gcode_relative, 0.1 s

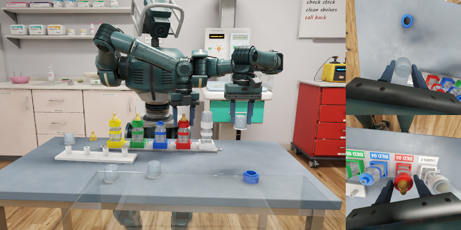R 322 144 107, 0 1 -100, -31 95 0, 54. L 449 334 154, -1 0 -100, -2 -100 0, 42. Base. Camera 1267 150 354, -97 -5 -22, -5 100 1

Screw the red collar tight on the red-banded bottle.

T1 G91 G1 X0.0 Y0.0 Z0.0 A0.1 B0.0 C11.8 S54.0
T2 G91 G1 X0.0 Y0.0 Z0.0 A0.0 B0.0 C0.0 S36.1
